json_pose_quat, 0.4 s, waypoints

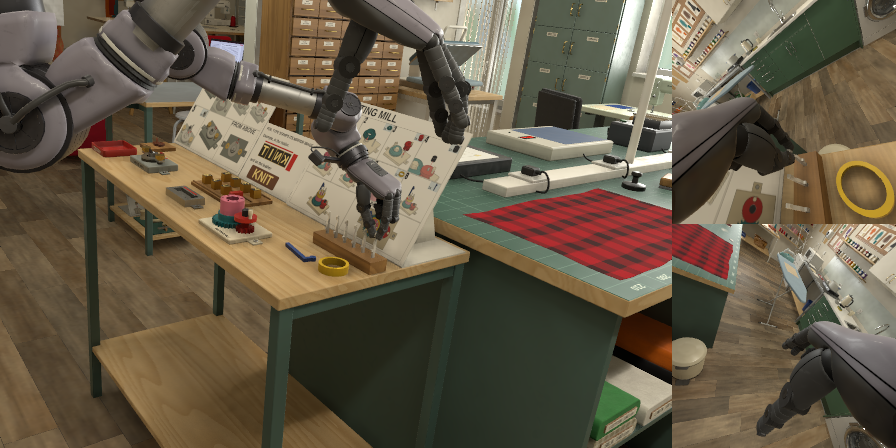R 429 -279 389, 1 0 -100, 100 -1 1, 96, tips 15 -12 123, 26 105 124, 5 106 125, -16 106 122, -40 102 103. L 554 261 80, 10 -6 -99, -79 60 -12, 0, tips 15 -39 124, 21 -54 125, 5 -44 71, -11 -40 63, -27 -37 57. Base. Camera 302 -865 496, 14 93 -33, 99 -12 9
{"right": {"position": [0.429, -0.279, 0.389], "rotation": [0.004, 0.709, 0.705, 0.004], "gripper": 0.096, "thumb": [0.015, -0.012, 0.123], "index": [0.026, 0.105, 0.124], "middle": [0.005, 0.106, 0.125], "ring": [-0.016, 0.106, 0.122], "little": [-0.040, 0.102, 0.103]}, "left": {"position": [0.554, 0.261, 0.080], "rotation": [0.031, -0.443, 0.894, -0.051], "gripper": 0.000, "thumb": [0.015, -0.039, 0.124], "index": [0.021, -0.054, 0.125], "middle": [0.005, -0.044, 0.071], "ring": [-0.011, -0.040, 0.063], "little": [-0.027, -0.037, 0.057]}, "base": [0.000, 0.000, 0.000]}

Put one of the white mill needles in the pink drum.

{"left": {"position": [0.548, 0.266, 0.164], "rotation": [0.033, -0.463, 0.884, -0.050], "thumb": [0.015, -0.041, 0.124], "index": [0.021, -0.051, 0.125], "middle": [0.005, -0.044, 0.072], "ring": [-0.011, -0.040, 0.064], "little": [-0.027, -0.037, 0.058]}}
